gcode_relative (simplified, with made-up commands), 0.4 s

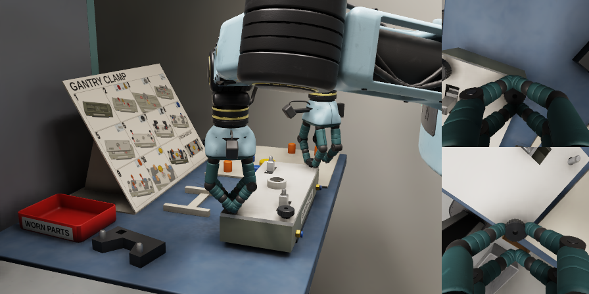R 317 -153 77, 0 0 -100, 62 -78 0, 19, tips 18 -17 130, 19 17 131, -19 5 126, -19 -5 126. L 426 146 77, 0 0 -100, 94 34 0, 0, tips 19 0 128, 19 -6 131, -19 -2 129, -19 4 130. Base. Camera 200 834 370, 32 -91 -26, -94 -33 0

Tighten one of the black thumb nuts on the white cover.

T1 G91 G1 X-0.1 Y12.8 Z-0.2 A0.0 B-0.3 C-49.1 S3.7
T2 G91 G1 X-0.4 Y0.4 Z0.1 A-0.1 B0.2 C-50.5 S0.0
